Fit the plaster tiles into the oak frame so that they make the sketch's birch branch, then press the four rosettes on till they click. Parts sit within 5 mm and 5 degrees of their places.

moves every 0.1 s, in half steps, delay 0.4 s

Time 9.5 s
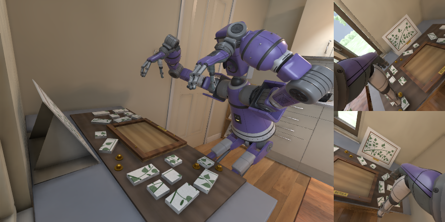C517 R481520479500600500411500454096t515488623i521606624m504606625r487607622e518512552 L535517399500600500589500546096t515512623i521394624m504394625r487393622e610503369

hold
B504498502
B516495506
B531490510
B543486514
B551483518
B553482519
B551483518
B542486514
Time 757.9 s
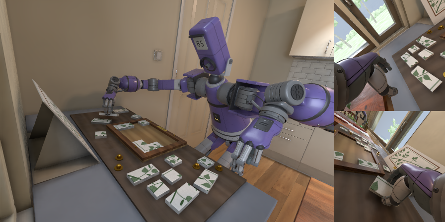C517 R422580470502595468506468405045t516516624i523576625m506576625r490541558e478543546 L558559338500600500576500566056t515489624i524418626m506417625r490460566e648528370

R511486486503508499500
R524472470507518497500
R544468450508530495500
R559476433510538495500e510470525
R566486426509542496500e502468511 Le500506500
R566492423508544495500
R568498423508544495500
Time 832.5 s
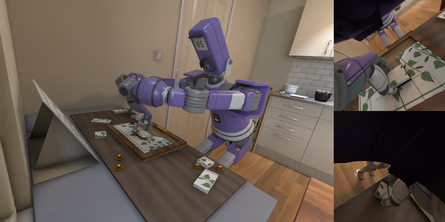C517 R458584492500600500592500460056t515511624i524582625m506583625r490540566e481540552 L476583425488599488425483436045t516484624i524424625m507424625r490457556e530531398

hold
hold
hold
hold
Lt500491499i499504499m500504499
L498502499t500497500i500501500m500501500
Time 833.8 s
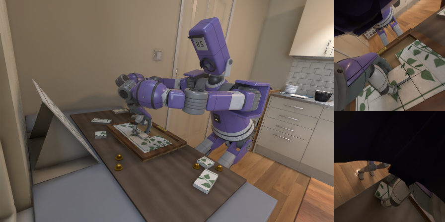C517 R458584492500600500592500461056t515511624i524582625m506583625r490540566e481540552 L476585425488599487425483436048t516485625i524422625m507422626r490457556e530533398

L495500497t500501500
L493498493
L495496497t500499500
L500490500
L503476502
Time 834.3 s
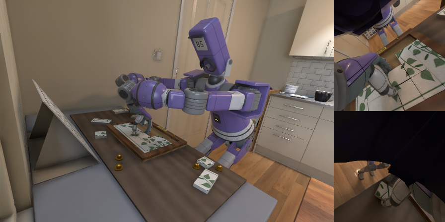C517 R458584492500600500592500461056t515511624i524582625m506583625r490540566e481540552 L476585425488599488425483436055t516489625i524419625m507419626r490457556e529533398

L504462500500498500500r500502503
L514462492500490500500r500501505
L531468482503482499500r500501505
L552472467506468502500t499499500r500501506e554490411
L574478455511454502500e582496386
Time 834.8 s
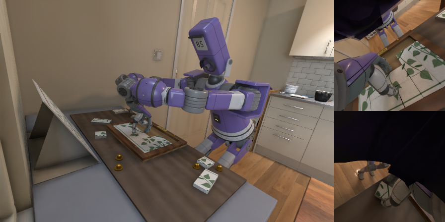C517 R458584492500600500592500461056t515511624i524582625m506583625r490540566e481540552 L475581425488599488425483436055t516489625i524419626m507419626r490457556e529531398

L595486444512442500500r500501504e618508374
L610494435513432501500r500501502e642514377
L613498434512430500500e658514397
L614498433513428499500e670512419
L616502434513428499500e682510441
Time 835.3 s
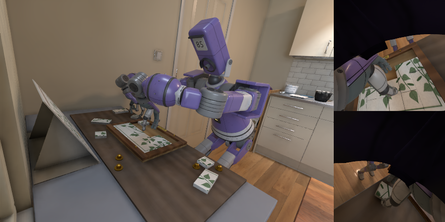C517 R458584492500600500592500460056t515511624i524582625m506583625r490540566e481540552 L489574417490599489447485416054t515488625i524419626m507419626r490459564e541528381

L616502434511428498500e688506466
L610502435509432496500e677500490
L604508438509436496500e669498510
L588518447508444495500
L575526457505454496500
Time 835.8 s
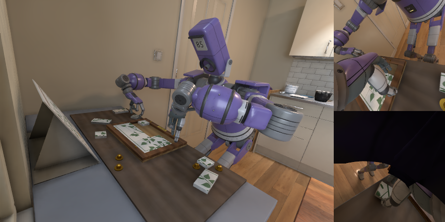C517 R458584492500600500592500460056t515511624i524582625m506583625r490540566e481540552 L519573399495600494510495401054t515488625i524419626m507419626r490460566e584531355

L555536469504466498500
L537542479502478497500
L520534487501488498500
L510522492501494498500
hold
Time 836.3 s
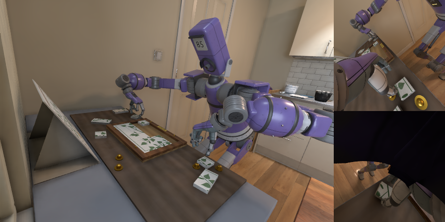C517 R458584492500600500592500460056t515511624i524582625m506583625r490540566e481540552 L544578385499600499558500419054t515488625i524419626m507419626r490460566e626531358

hold
L500500500
hold
hold
L500508500
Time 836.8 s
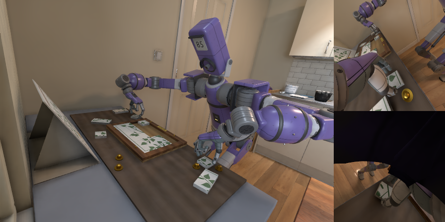C517 R458584492500600500592500460056t515511624i524582625m506583625r490540566e481540552 L548584383500600500565500424054t515488625i524419626m507419626r490460566e634532361

L502518501499498502500
L502520501
L500516500
L498510499
L500506500
L500504500
L500502500
hold
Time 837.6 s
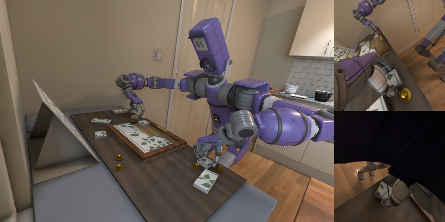C517 R458584492500600500592500461056t515511624i524582625m506583625r490540566e481540552 L548588383500600500566500425054t515488625i524419626m507419626r490460566e634532362

Lt500497500i500503500m500503500
Lt500492500i500508500m500509500
Lt500488500i500512500m500513500
Lt500496500i500509500m500508500
Lt501495499i499500499m499501498
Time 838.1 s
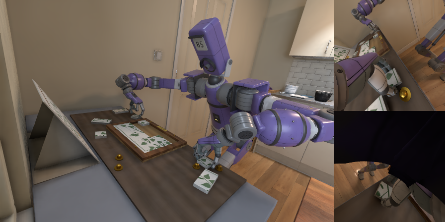C517 R458584492500600500592500461056t515511624i524582625m506583625r490540566e481540552 L548589383500600500566500425054t515488625i524419626m507419626r490460566e634532362

Lt501489498i499500499m499501498r500500497
L500500500t502485498i499501499m500502498
L500492500t501488498i500505499m500505498r500500497
L500484500t500488498i500508499m500508498r500500497
L500478500
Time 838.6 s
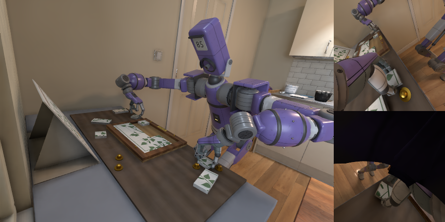C517 R458584492500600500592500461056t515511624i524582625m506583625r490540566e481540552 L548589383500600500566500425046t515486625i524425626m506425626r490460566e634532362

L500472500i499507499m500507499r500500497
L500474500
L500480500r500499497
L500490500
hold
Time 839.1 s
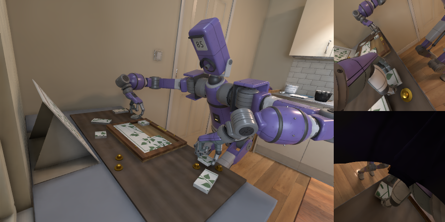C517 R458584492500600500592500461056t515511624i524582625m506583625r490540566e481540552 L548585383500600500566500425045t515484624i524424625m506424625r490460561e635532362

Lr500499498
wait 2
L490482512502500501500
L476464527
L457462546503500502500
L441470562503500502500
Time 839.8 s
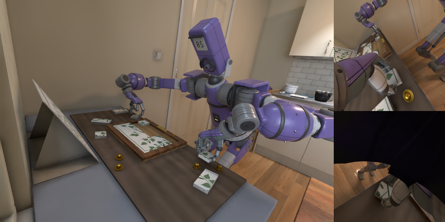C517 R458584492500600500592500461056t515511624i524582625m506583625r490540566e481540552 L548581383500600500566500425045t515484624i524424625m507424625r490458556e635531362

L426482579505500503500e414500471
L418492588507500504500e397498475
L414496594506500506500e384502481
L413500596506500506500e376504490
L413500596506500506500e375504499
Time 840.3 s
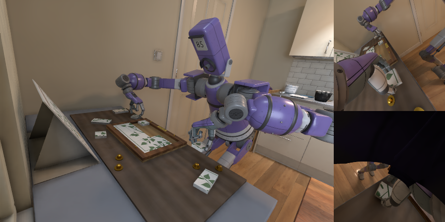C517 R458584492500600500592500461056t515511624i524582625m506583625r490540566e481540552 L539575392499600502566502425045t515484624i524424625m507424625r490458556e626532358

L411500595506500506500e372502511
L411502595506500506500e376502520
L412500593506500506500e380502532
L417500589506500506500e389504541
L420504584506500506500e400506545
